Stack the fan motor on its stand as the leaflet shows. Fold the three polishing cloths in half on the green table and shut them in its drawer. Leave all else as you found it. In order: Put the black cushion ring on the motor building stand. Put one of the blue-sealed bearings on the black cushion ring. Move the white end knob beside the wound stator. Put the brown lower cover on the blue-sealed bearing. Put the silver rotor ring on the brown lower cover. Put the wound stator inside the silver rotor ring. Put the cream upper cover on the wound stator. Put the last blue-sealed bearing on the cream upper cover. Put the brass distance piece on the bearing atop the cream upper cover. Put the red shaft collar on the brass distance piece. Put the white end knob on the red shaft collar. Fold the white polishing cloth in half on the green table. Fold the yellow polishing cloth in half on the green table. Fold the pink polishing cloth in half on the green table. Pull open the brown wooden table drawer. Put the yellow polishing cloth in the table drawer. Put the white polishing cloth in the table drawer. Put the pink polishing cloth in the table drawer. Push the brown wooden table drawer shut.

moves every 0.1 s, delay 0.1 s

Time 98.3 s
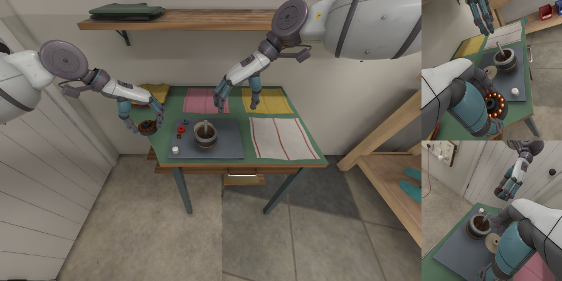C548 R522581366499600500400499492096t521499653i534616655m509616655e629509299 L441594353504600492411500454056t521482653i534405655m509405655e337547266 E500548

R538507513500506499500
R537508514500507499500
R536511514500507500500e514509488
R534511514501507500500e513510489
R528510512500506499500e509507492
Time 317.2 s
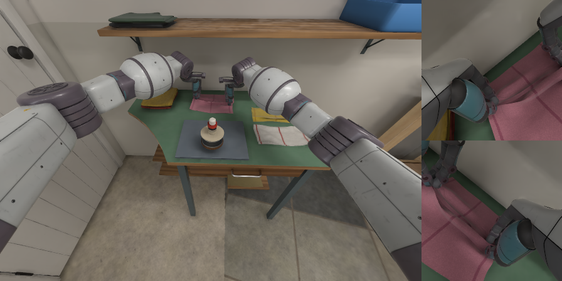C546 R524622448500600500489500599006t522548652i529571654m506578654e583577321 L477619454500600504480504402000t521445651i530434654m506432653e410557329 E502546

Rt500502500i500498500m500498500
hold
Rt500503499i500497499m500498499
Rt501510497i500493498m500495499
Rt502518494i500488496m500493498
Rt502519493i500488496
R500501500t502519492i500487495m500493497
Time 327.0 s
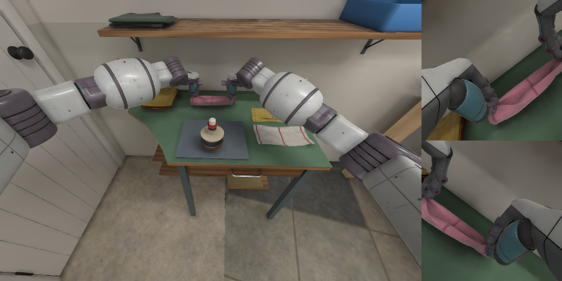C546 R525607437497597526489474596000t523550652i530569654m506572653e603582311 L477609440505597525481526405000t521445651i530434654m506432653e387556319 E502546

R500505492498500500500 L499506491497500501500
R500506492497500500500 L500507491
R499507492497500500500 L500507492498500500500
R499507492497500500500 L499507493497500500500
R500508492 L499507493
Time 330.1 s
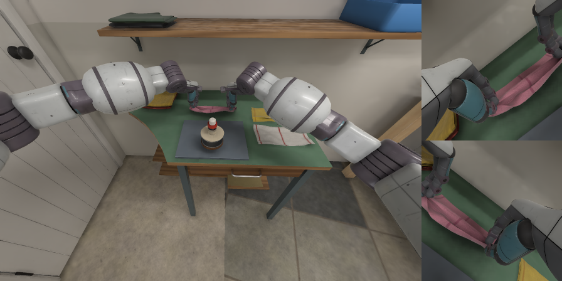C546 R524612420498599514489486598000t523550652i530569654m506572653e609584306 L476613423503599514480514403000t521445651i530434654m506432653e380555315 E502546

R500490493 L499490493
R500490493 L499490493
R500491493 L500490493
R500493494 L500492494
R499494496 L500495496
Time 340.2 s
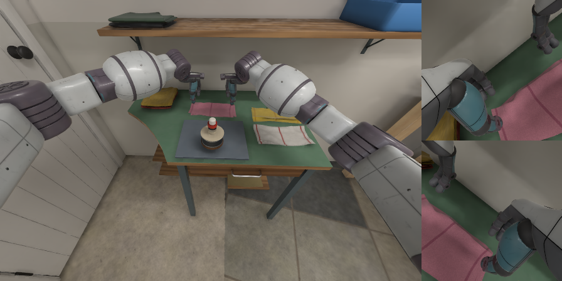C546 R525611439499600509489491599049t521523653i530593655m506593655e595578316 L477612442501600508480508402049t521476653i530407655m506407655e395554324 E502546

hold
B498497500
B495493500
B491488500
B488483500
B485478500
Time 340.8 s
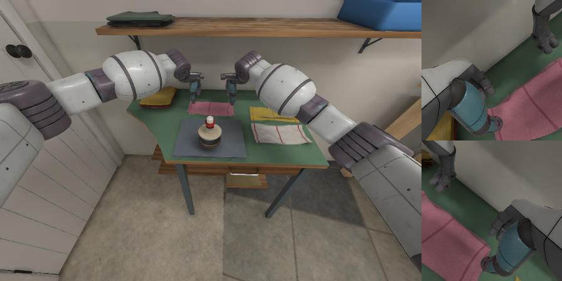C546 R525611439499600508489492599050t521523653i530593655m506593655e595577316 L477612441501600508480508402050t521477653i530407655m506407655e394554324 E502546

B482474500
B479470500
B477468500
B475465501
B474464501
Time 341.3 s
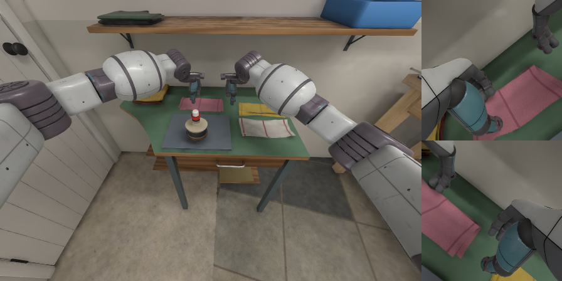C546 R525611439499600508489492599050t521523653i530593655m506593655e596578316 L477612442501600508480508402050t521477653i530407655m506407655e395554324 E502546

B473462500
B473462500
R500500500 B474463500
B475464500
B475465500
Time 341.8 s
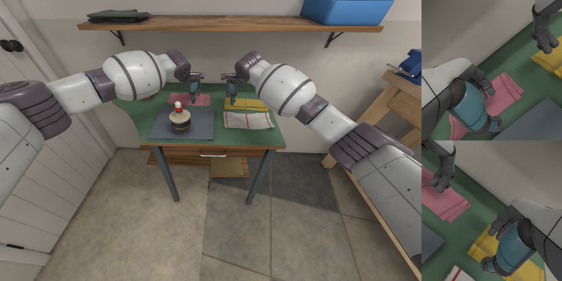C546 R525611439499600509489491599050t521523653i530593655m506593655e593578318 L477612442501600508480508402050t521477653i530407655m506407655e393554325 E502546

B477467501
B479471501
B482475500
L499501501500500499500 B485479500
B488483500
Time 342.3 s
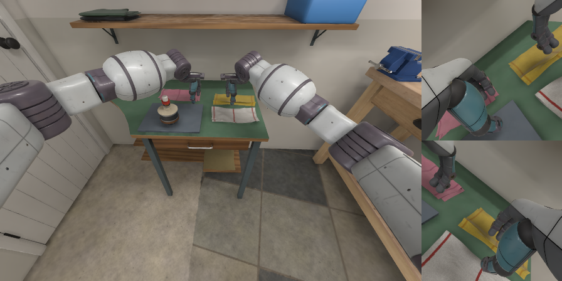C546 R525611439499600509489491599050t521523653i530593655m506593655e595578316 L477612442501600508480508402050t521477653i530407655m506407655e395554324 E502546

B491487500
B495492500
hold
hold
R498499494502500500500i500499500
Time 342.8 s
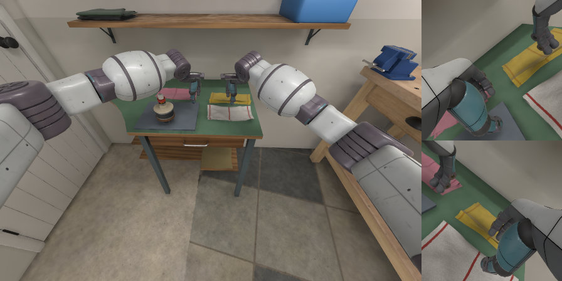C546 R525611439499600509489491599050t521523653i530593655m506593655e595578316 L477612442502600509481509402050t521477653i530407655m506407655e395554324 E502546

R497497484504500500500t500501500i500498500m500499500
R497494474506500501500
R495493468508499501500t500502500m500498500
R494493466509499501500t500504500i500498500
R493494465508500501500t501510499i500494499m500497499e524511481
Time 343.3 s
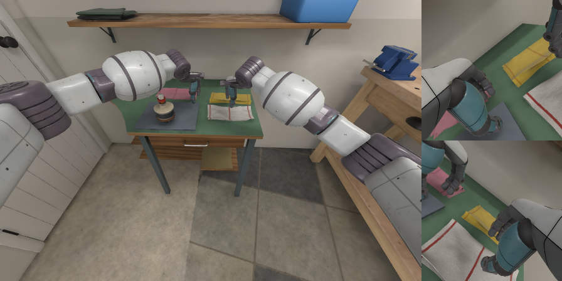C546 R523608428498598519488481597047t521525653i530591655m506592655e604582310 L477612442502600508480509402050t521477653i530407655m506407655e395554324 E502546

R493494465508500502500t500501500i500499500m500499500e522509481
R493494466508499501500t500505499i500496499m500497499e520510481
R493495466508499501500t499497500i500500501m500498500e517512482
R492498466508499501500t499499500m500499500e515514482
R490502467509500501500t500500501i500501500e512516481
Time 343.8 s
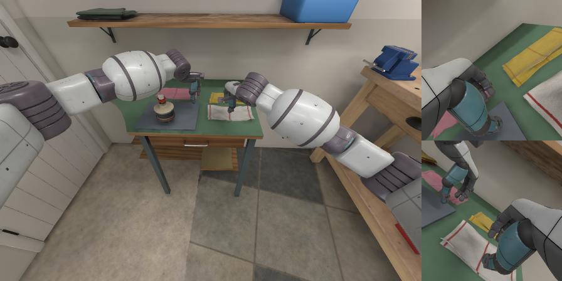C546 R519605410496594535488465593038t522530653i530587655m506588654e615588300 L477612442502600508480509402050t521477653i530407655m506407655e395554324 E502546

R488505468510500502500t500507499i500496499m500499500e508519481
R487507468511500502500t500501500i500499500m500498500e506522480
R486509468511500501500t500504499i500496500e503524480
R485510468511500501500t500498500i500500501m500500501e501524481
R485511469511500501500t500501500i500499500m500500501e499525480
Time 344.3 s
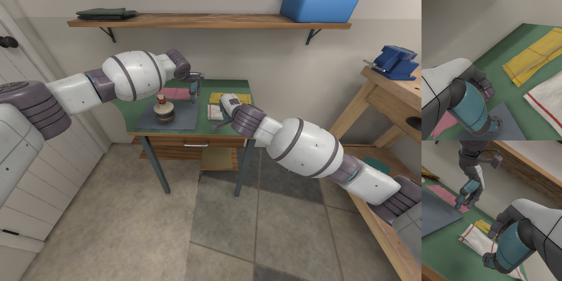C546 R513607394493585553489447584032t522533652i530584655m506587654e619599289 L477612442502600508480509402050t521477653i530407655m506407655e395554324 E502546

R485511469511500501500t501507499i500495499m500497499e498525480
R485510469511500501500t500500501i500499500m500497500e496525479
R485511469511500502500t500501500i500497499m500498499e495526479
R485511470512500502500t499497501i500501500m500499500e494525478
R484515471512500501500m500499500e492526478
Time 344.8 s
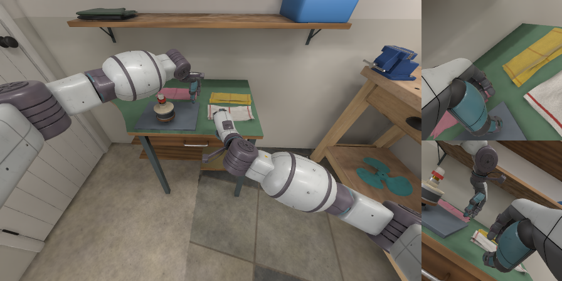C546 R505611377491572569491430571028t522535653i530581654m506584654e618612278 L477612442502600508481509402050t521477653i530407655m506407655e395554324 E502546

R483517474512500501500e489526478
R482522479512500501500t500502500e487527479
R481525483513500501500t500501500m500499500e484526479
R480528485513500502500t500503499i500499500e483525480
R481528486513500502500t501507498i500496499m500498499e482523482
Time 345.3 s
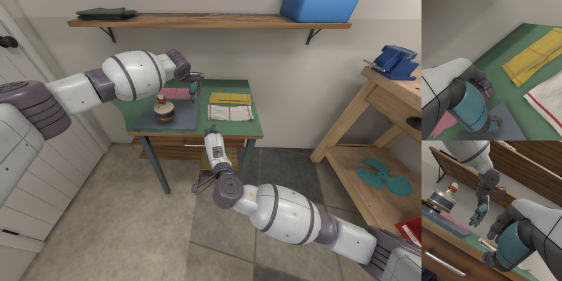C546 R496621366489554583493416554028t521535653i530583654m506583654e613626267 L477612442502600508481509402050t521477653i530407655m506407655e395554324 E502546

R480529486513500501500t500499500i500499500m500498500e481521485
R480529487513500501500t500503500i500498500m500499500e480518488
R480528491512500502500t499497501i500502501m500500501e479516492
R482527497511500502500t500502500i500499500m500499500e478513498
R484526507509500501500t500497500i500500501m500499500
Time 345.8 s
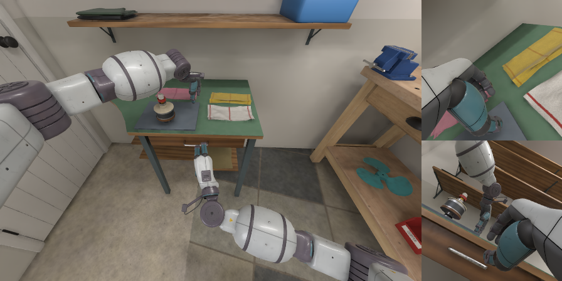C546 R485634360488533594496406533024t522537653i530581654m506582654e603636260 L477612442502600508481509402050t521477653i530407655m506407655e395554324 E502546

R485524515507500500500
R488519522505500500500
R490514524503500500500i500500499
R494508523
R497503518500500500500t500500501e492497512
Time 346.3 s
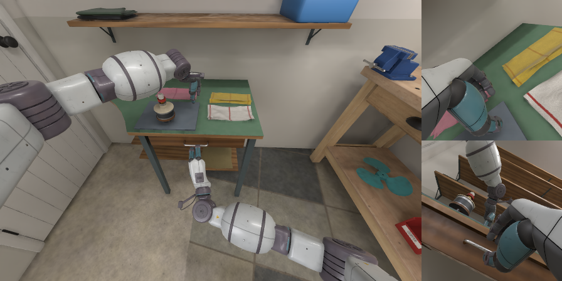C546 R478644370488522597497403522025t522535653i530580654m506581654e591640264 L477612442502600508481509402050t521477653i530407655m506407655e395554324 E502546

R499500510
hold
hold
hold
hold
hold
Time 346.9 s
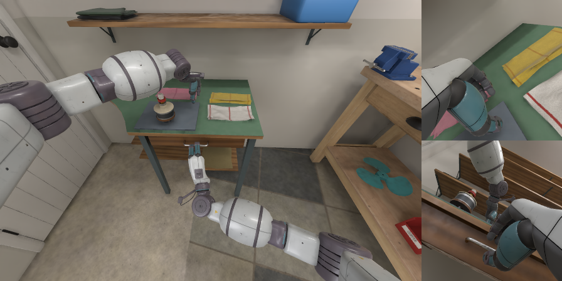C546 R478644373488523597497403522025t521535654i530581654m506581654e589639267 L477612442502600508481509402050t521477653i530407655m506407655e395554324 E502546

R501500502
R501500505
R501501507
R501501509
R501501510
R501500510t500501499m500499500
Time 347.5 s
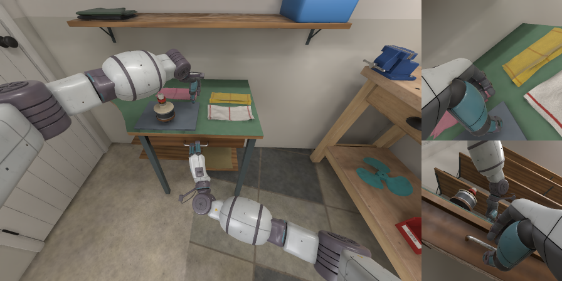C546 R478645375488523597497403522025t521535654i530581654m506581654e588638268 L477612442502600508481509402050t521477653i530407655m506407655e395554324 E502546

R500500509i500499500
R501500509t500501500
R501501507
R500500505
R500500503
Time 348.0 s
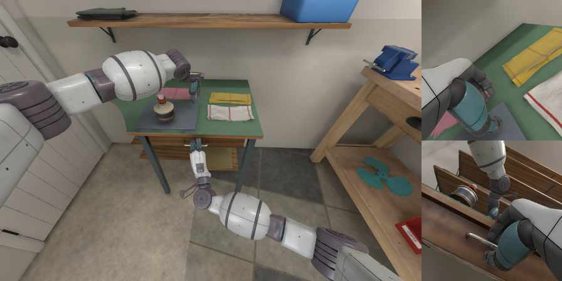C546 R479645381488523597497403522023t522536653i530580654m506580654e587638270 L477612442502600508481509402050t521477653i530407655m506407655e395554324 E502546

hold
hold
Rt500504500i500498501m500498501
Rt500505500i500497501m500496501
Rt500505500i500495500m500496500
Rt500505500i500493500m500494500
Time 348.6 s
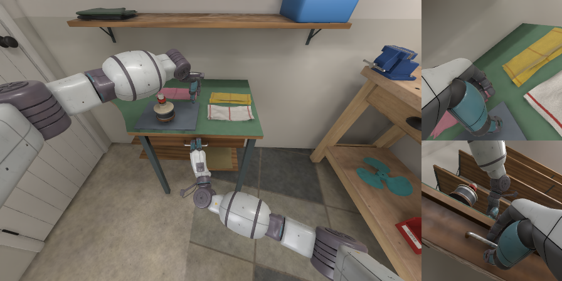C546 R479645382488522597497403522018t522539653i530578655m506577655e587637270 L477612442502600508481509402050t521477653i530407655m506407655e395554324 E502546

Rt500505500i500494500m500495500
Rt500505500i500494500m500495500
Rt500505500i500498500m500494500
Rt499505500i500499499m500495500
Rt500508497i500491497m500497498
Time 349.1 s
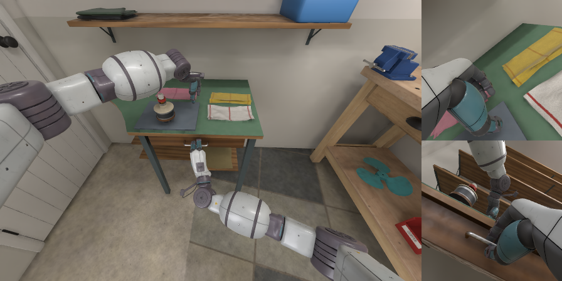C546 R479645382488523597497403522004t522546654i530572656m506569655e587637270 L477612442502600508481509402050t521477653i530407655m506407655e395554324 E502546

Rt503526488i499478491m500492494
Rt506542477i499467484m501486491
Rt507545474i499465482m501485492
Rt506542476m501487493
Rm500493496
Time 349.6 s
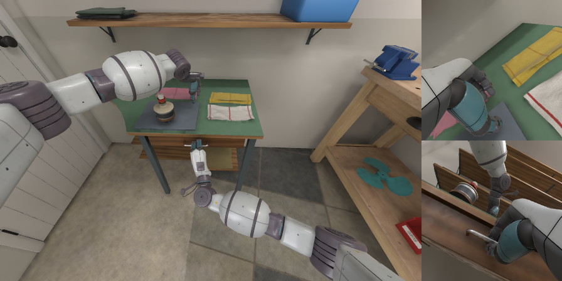C546 R479646383488523597497403523000t523554651i529567654m507561651e587637270 L477612441502600508481508402050t521477653i530407655m506407655e395554323 E502546

R498496493m500492495
hold
R498496493
R498497492
R499497491
R499497490
